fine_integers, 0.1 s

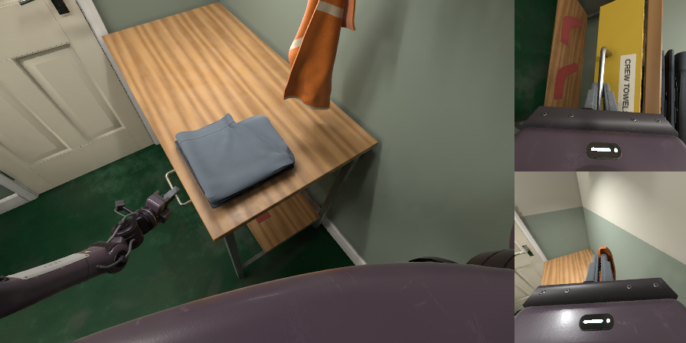R 673 -321 1402, 97 -6 -22, -6 -100 0, 3. L 576 149 725, 73 -55 -41, 15 -46 87, 10. Base. Head -14 57. Camera 126 -19 1475, 52 -13 -84, -25 -97 0
67275,-32094,140233,24262,-718,19367,300,57557,14930,72482,19747,6631,7615,979,0,0,0,-2512,9995

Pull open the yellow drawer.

67172,-31979,140305,24254,-699,19381,253,57264,16004,72684,19725,6593,7710,39,-5,11,9,-2519,9983
